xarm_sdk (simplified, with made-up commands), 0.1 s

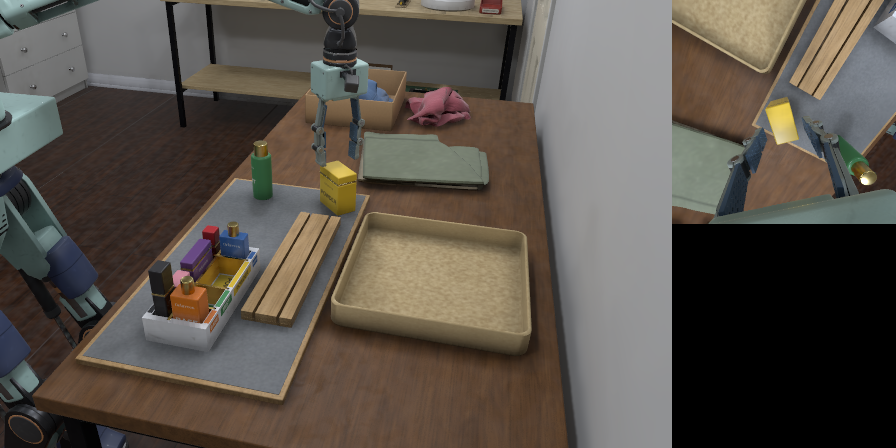R 655 244 919, 0 0 -100, -75 -67 0, 65. Camera 866 -873 1420, -16 85 -51, 98 20 2
arm.set_servo_cartesian([655.4, 243.9, 918.8, 179.8, 0.1, -48.2])
arm.set_gripper_position(397)

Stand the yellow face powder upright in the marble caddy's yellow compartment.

arm.set_servo_cartesian([655.6, 244.9, 907.8, 179.9, 0.1, -48.1])
